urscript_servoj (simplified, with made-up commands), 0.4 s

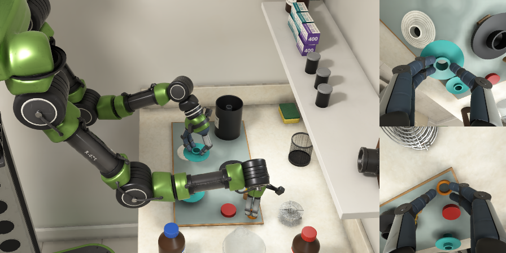R joints 13 26 73 36 -81 115, 652 -289 44, 0 0 -100, -62 -78 0, 24, tips 0 -21 146, 12 20 147, -12 20 147. L joints -24 15 99 21 -79 150, 544 -31 106, 0 0 -100, 55 -84 0, 26, tips 0 22 145, 12 -22 146, -12 -21 147. Torso joints 685. Base. Camera 104 -1242 1304, 25 72 -65, 95 -32 1
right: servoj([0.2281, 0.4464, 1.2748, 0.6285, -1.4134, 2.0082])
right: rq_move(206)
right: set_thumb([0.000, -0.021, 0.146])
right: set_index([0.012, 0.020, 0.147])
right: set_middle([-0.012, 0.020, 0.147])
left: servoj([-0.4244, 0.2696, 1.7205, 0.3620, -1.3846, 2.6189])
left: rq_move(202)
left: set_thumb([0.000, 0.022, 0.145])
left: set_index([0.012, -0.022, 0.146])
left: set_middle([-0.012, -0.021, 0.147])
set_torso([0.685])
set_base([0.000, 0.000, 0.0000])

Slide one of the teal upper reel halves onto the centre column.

right: servoj([0.2282, 0.4455, 1.2762, 0.6285, -1.4138, 2.0083])
left: servoj([-0.2720, 0.4428, 1.6765, 0.4092, -1.5368, 2.5904])
left: rq_move(232)
left: set_thumb([0.000, 0.016, 0.144])
left: set_index([0.012, -0.016, 0.145])
left: set_middle([-0.012, -0.015, 0.145])
set_base([0.000, 0.000, -0.0002])
